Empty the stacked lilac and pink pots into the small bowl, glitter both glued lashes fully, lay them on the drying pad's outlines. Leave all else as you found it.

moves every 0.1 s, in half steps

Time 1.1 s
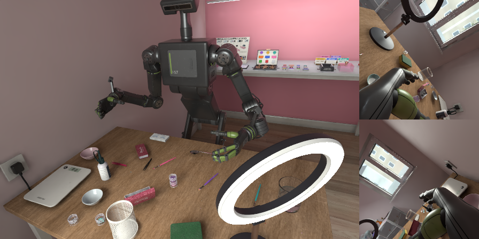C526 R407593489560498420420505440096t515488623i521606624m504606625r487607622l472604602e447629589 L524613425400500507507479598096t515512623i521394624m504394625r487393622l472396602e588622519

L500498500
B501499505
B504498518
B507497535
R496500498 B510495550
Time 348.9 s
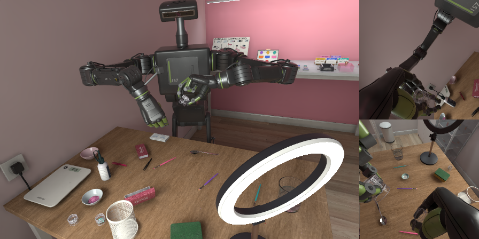C526 R480592435529584546538534414001t518531623i517548624m506546561r490543556l478542551e398551484 L499572441432572489569559458021t514472624i523435625m506436625r490457556l478458551e606564477

R565466531510494476500t501525492i504480490
R553470524508494481500i504481491
R537474515503496488500
R526478511i504480489
R519480508501500498500
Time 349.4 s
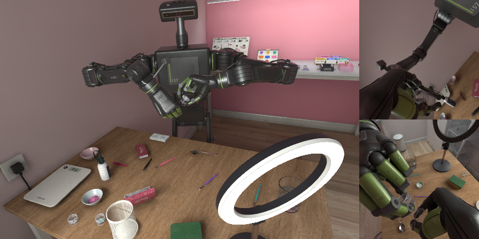C526 R492585440537578551545533417002t517530623i517548624m506546561r490543556l478542551e402552481 L499572441432572489569559458021t514472624i523435625m506436625r490457556l478458551e606564477

R513482505
R507488503
Ri503482491 Lt503478493m500511495
hold
hold
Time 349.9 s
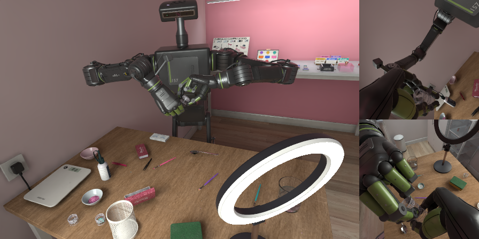C526 R493583440537578551545533417001t518531623i518548623m506546561r490543556l478542551e403551480 L499572441432572489569559458021t515472624i523435625m507436625r490457556l478458551e606564477

hold
hold
R497500503
hold
hold
hold
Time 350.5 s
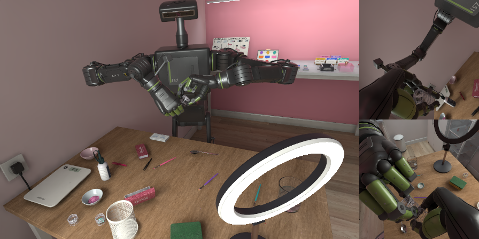C526 R493583440537578551545533417001t518531623i518548623m506546561r490543556l478542551e403551480 L499572441432572489569559458021t515472624i523435625m507436625r490457556l478458551e606564477

L502502505494496509500
L505506509488492519500
L506506511486490524500
L506506511488490523500
L503508508490492520500
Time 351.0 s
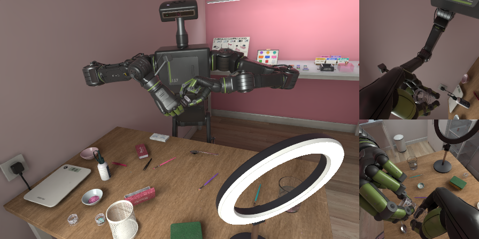C526 R493583440537578551545533417001t518531623i518548623m506546561r490543556l478542551e403551480 L500573443422558477561566457021t515472624i523435625m507436625r490457556l478458551e611572483

L500506506491494518500
L498506506493496512500
L496504505
L497502503499500502500
L497500501499500502500t501478493
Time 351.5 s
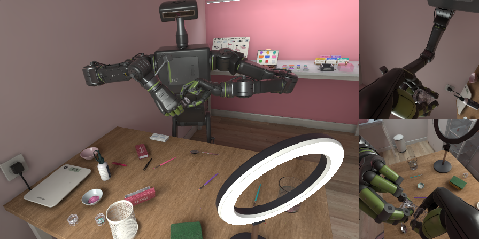C526 R493583440537578551545533417001t518531623i518548623m506546561r490543556l478542551e403551480 L500575443418550472557569456021t515472624i523435625m507436625r490457556l478458551e612578486

L499498502
hold
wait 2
L497498503
hold
hold
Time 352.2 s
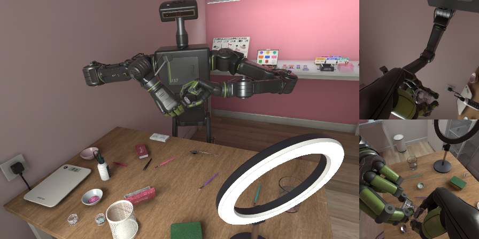C526 R493583440537578551545533417001t518531623i518548623m506546561r490543556l478542551e403551480 L500575443418550472557569456021t515473624i523435625m507436625r490457556l478458551e612578486

L497498501
L496498500
hold
L497498501
L496498500
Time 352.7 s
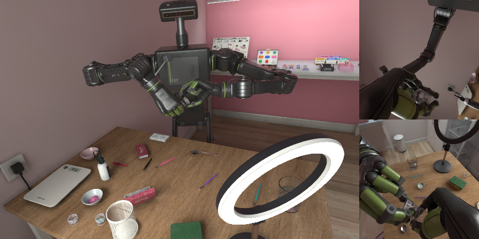C526 R493583440537578551545533417001t518531623i518548623m506546561r490543556l478542551e403551480 L499575442418550472557569456021t515473624i523435625m507436625r490457556l478458551e611578485

hold
L496496500
hold
hold
L496498500
